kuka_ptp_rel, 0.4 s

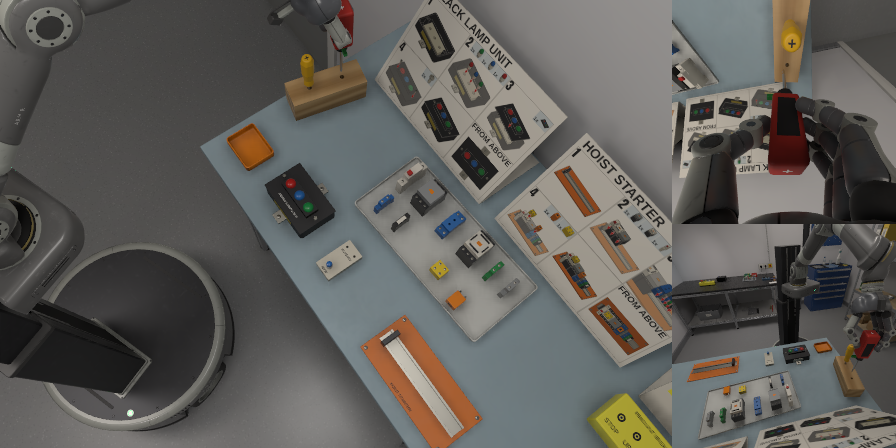R joints 10 42 -14 70 -8 54 -91, 788 -261 280, 34 -20 -92, 57 82 3, 35, tips 0 -27 174, 30 23 177, 0 32 179, -30 27 178. Torso joints 814. Camera 124 -696 1287, 28 18 -94, 56 -83 0

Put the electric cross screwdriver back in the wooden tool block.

PTP_REL {A1 0.16, A2 2.09, A3 0.63, A4 -1.43, A5 0.32, A6 -0.61, A7 0.30}
GRIP(20.7)
